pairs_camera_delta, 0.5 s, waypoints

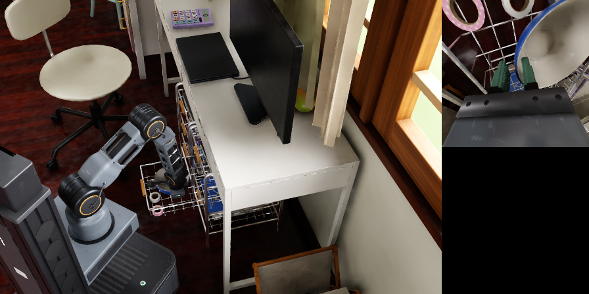R -190 189 2014, -10 45 89, -24 -87 42, 25. Camera 1911, 0 -70 -71

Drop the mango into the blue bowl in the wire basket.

position x=+3 y=-62 z=-69 rotation rx=+4.0 ry=-0.6 rz=+6.5 grip=+38
